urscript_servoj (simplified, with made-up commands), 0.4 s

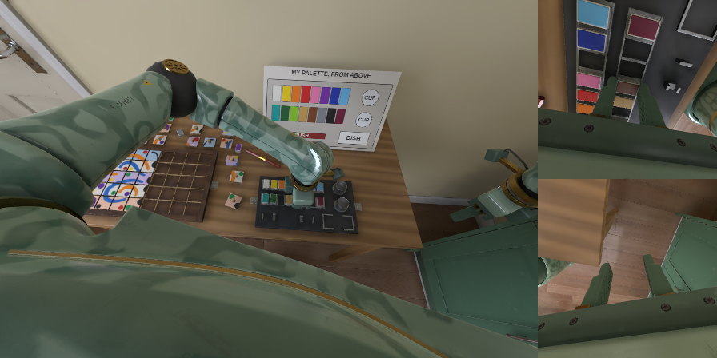R joints 74 71 -88 104 104 -89 21, 420 -398 106, 0 -1 -100, 64 -77 1, 44. L joints 79 11 -111 99 93 -83 42, 358 9 28, 0 0 -100, -97 -25 0, 29. Torso joints 365. Base. Camera 118 20 582, 44 15 -88, 31 -95 0
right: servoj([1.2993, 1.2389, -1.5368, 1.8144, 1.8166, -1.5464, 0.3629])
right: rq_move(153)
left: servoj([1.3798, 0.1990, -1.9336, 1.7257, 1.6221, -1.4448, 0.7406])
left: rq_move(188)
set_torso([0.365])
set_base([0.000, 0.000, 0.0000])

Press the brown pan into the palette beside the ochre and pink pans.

right: servoj([1.2983, 1.2380, -1.5371, 1.8124, 1.8161, -1.5451, 0.3616])
left: servoj([1.3866, 0.2001, -1.9318, 1.7329, 1.6307, -1.4497, 0.7448])
left: rq_move(153)
set_base([0.000, 0.000, 0.0003])
